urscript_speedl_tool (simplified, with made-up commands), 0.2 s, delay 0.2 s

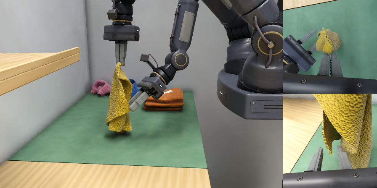R -39 284 941, -71 61 -36, -35 13 93, 30. L -73 145 993, -7 99 -16, -93 0 38, 3. Base. Camera 1192, 0 25 97, 100 2 0

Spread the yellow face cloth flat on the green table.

right: speedl(in_tool([-0.001, 0.000, 0.003, 0.02, 0.02, 0.02]), a=5)
right: rq_move(186)
left: speedl(in_tool([0.000, 0.000, 0.000, 0.00, 0.00, 0.00]), a=5)
left: rq_move(255)
set_base([0.000, 0.000, 0.00])
